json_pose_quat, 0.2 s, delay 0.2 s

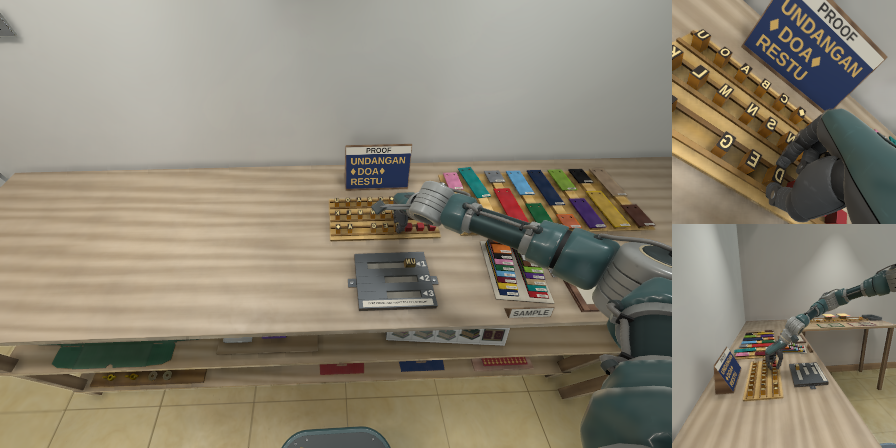R 611 -201 34, 0 1 -100, 100 0 0, 7, tips 15 31 124, 15 62 126, 6 43 74, -10 40 66, -21 39 60. Base. Camera 129 -8 652, 62 -3 -78, -5 -100 0
{"arm": {"position": [0.611, -0.201, 0.034], "rotation": [0.003, -0.706, -0.708, -0.002], "gripper": 0.007, "thumb": [0.015, 0.031, 0.124], "index": [0.015, 0.062, 0.126], "middle": [0.006, 0.043, 0.074], "ring": [-0.010, 0.040, 0.066], "little": [-0.021, 0.039, 0.060]}, "base": [0.000, 0.000, 0.000]}

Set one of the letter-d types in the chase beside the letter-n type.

{"arm": {"position": [0.611, -0.200, 0.045], "gripper": 0.000, "thumb": [0.016, 0.041, 0.121], "index": [0.017, 0.052, 0.122], "middle": [0.006, 0.043, 0.071], "ring": [-0.010, 0.040, 0.063], "little": [-0.021, 0.039, 0.057]}}
